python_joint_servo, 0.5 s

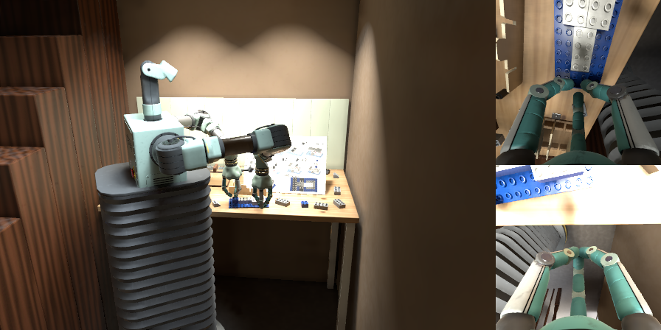R joints 96 6 -121 93 -105 70 -55, 467 9 60, 0 0 -100, 49 -87 0, 0, tips 0 -6 146, 5 5 147, -8 5 147. L joints 82 44 -105 124 -137 89 -17, 399 182 54, 6 -2 -100, 26 -97 3, 14, tips 0 13 147, 14 -8 147, -13 -8 147. Torso joints 411. Base. Camera -185 -1382 810, 36 87 -34, 92 -39 -1
right.servo_j([1.669, 0.106, -2.105, 1.617, -1.828, 1.224, -0.960])
right.gripper.move(0.000)
right.move_thumb(0.000, -0.006, 0.146)
right.move_index(0.005, 0.005, 0.147)
right.move_middle(-0.008, 0.005, 0.147)
left.servo_j([1.429, 0.762, -1.838, 2.162, -2.384, 1.557, -0.302])
left.gripper.move(0.014)
left.move_thumb(0.000, 0.013, 0.147)
left.move_index(0.014, -0.008, 0.147)
left.move_middle(-0.013, -0.008, 0.147)
torso.move(0.411)
base.move(0.000, 0.000, 0.000)

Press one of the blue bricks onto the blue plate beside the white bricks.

right.move_thumb(0.000, -0.003, 0.145)
right.move_index(0.001, 0.002, 0.145)
right.move_middle(-0.003, 0.004, 0.145)
left.servo_j([1.434, 0.733, -1.836, 2.095, -2.317, 1.566, -0.358])
left.gripper.move(0.000)
left.move_thumb(0.000, 0.005, 0.147)
left.move_index(0.005, -0.003, 0.147)
left.move_middle(-0.005, -0.003, 0.147)
